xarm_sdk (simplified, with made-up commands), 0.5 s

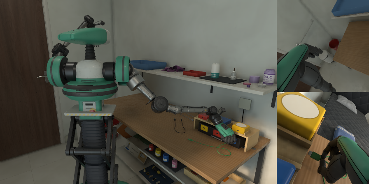R -100 -847 38, 7 -13 -99, -83 -56 1, 0, tips 17 37 107, 19 52 108, 7 44 67, -10 41 60, -22 40 54. L 484 77 625, 0 0 -100, -100 0 0, 96, tips 15 12 123, 21 -106 124, 4 -106 125, -13 -107 122, -28 -104 102. Base. Camera -1097 -319 636, 97 2 -26, 2 -100 -1
right.set_servo_cartesian([-99.8, -846.9, 37.7, 179.2, -8.8, -55.8])
right.set_gripper_position(0)
right.move_thumb(17.1, 36.8, 106.6)
right.move_index(19.3, 51.7, 108.1)
right.move_middle(6.5, 44.1, 67.3)
right.move_ring(-10.0, 41.4, 60.1)
right.move_little(-21.6, 39.8, 54.0)
left.set_servo_cartesian([484.2, 77.0, 625.3, 179.8, 0.1, -90.0])
left.set_gripper_position(850)
left.move_thumb(15.0, 12.0, 123.1)
left.move_index(21.1, -105.7, 124.2)
left.move_middle(4.0, -106.2, 125.3)
left.move_ring(-12.5, -106.9, 121.5)
left.move_little(-28.1, -104.4, 102.2)
base.move(0.0, 0.0, 0.0)

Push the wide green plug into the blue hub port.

right.set_servo_cartesian([-97.0, -850.6, 37.5, 181.4, -8.8, -55.1])
right.set_gripper_position(4)
right.move_thumb(18.2, 40.2, 104.7)
right.move_index(19.8, 48.6, 106.2)
right.move_middle(6.5, 44.2, 67.4)
right.move_ring(-10.1, 41.4, 60.3)
right.move_little(-21.3, 39.8, 54.0)
left.set_servo_cartesian([484.2, 77.0, 625.2, 179.8, 0.1, -90.0])
